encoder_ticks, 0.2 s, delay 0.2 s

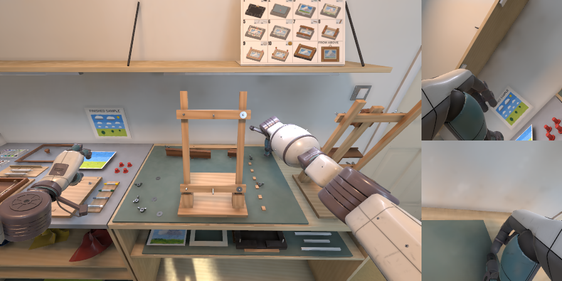R joints 94 20 -56 38 26 -70 61, 1041 -346 873, 0 0 -100, 73 -68 0, 6, tips 24 37 133, 27 73 136, 9 54 82. L joints 122 84 -120 127 -24 -60 94, 707 474 1051, 72 37 -59, -65 8 -75, 50, tips 21 -23 153, 34 -93 155, 9 -93 154. Torso joints 459. Base. Head 0 30. Camera 218 0 1442, 87 0 -50, 0 -100 0
3123,2276,1410,2480,2345,1256,2739,6,24,37,133,27,73,136,9,54,82,3440,3008,677,3488,1772,1360,3122,50,21,-23,153,34,-93,155,9,-93,154,459,0,0,2048,2049,2390

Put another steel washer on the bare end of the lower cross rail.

3056,2403,1394,2774,2329,1223,2804,0,25,42,131,28,68,134,9,55,81,3439,3009,677,3488,1771,1360,3122,50,21,-23,153,34,-93,155,9,-94,154,459,0,0,2048,2048,2390
